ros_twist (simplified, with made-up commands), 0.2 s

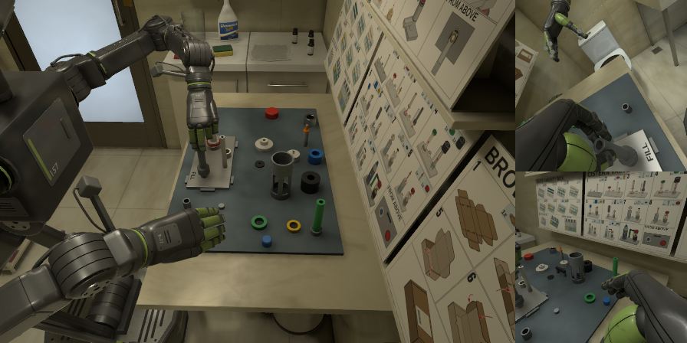R 439 -218 181, -7 64 -76, 94 30 16, 96, tips 15 -12 123, 21 106 124, 4 106 125, -13 107 122, -28 104 102. L 413 88 137, 0 1 -100, -14 99 1, 10, tips 19 -34 124, 23 -58 125, 5 -58 125, -10 -42 56, -22 -41 51. Base. Camera 585 -616 674, -2 74 -67, 100 2 0

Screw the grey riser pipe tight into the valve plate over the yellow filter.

right_twist: {linear: {x: 0.000, y: 0.000, z: 0.000}, angular: {x: 0.00, y: 0.00, z: 0.00}}
right_gripper: {position: 0.096}
right_thumb: {thumb_x: 0.000, thumb_y: 0.000, thumb_z: 0.000}
right_index: {index_x: 0.000, index_y: 0.000, index_z: 0.000}
right_middle: {middle_x: 0.000, middle_y: 0.000, middle_z: 0.000}
right_ring: {ring_x: 0.000, ring_y: 0.000, ring_z: 0.000}
right_little: {little_x: 0.000, little_y: 0.000, little_z: 0.000}
left_twist: {linear: {x: 0.001, y: 0.000, z: 0.000}, angular: {x: 0.00, y: 0.00, z: -0.99}}
left_gripper: {position: 0.000}
left_thumb: {thumb_x: -0.007, thumb_y: 0.001, thumb_z: 0.001}
left_index: {index_x: 0.000, index_y: 0.000, index_z: 0.000}
left_middle: {middle_x: 0.000, middle_y: 0.000, middle_z: 0.000}
left_ring: {ring_x: 0.000, ring_y: 0.000, ring_z: 0.000}
left_little: {little_x: -0.004, little_y: -0.008, little_z: -0.002}
cmd_vel: {linear: {x: 0.000, y: 0.000}, angular: {z: 0.00}}
